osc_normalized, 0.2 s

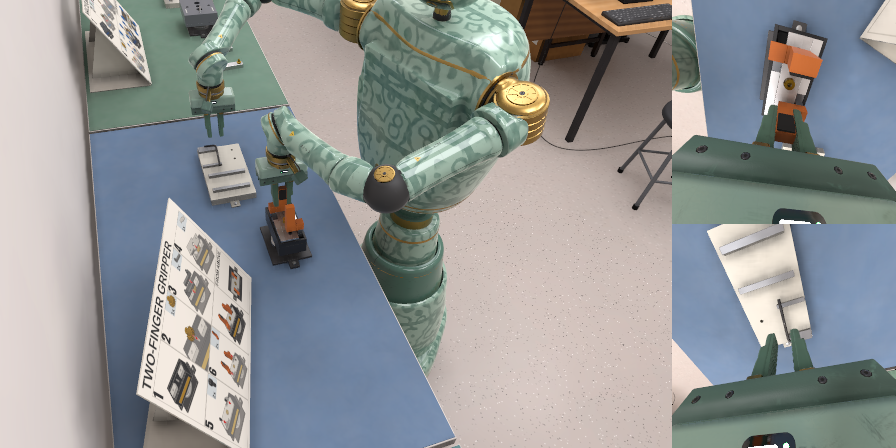R 382 -415 118, 1 0 -100, 92 -39 1, 20. L 388 -92 119, 0 1 -100, 94 -34 0, 19. Base. Camera 948 716 1040, -47 -52 -71, -78 62 7

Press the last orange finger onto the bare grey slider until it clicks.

[0.000, 0.000, 0.000, 0.000, 0.000, 0.000, 0.64, 0.001, 0.002, -0.003, -0.008, -0.005, 0.000, 0.41, 0.000, 0.000, 0.000]
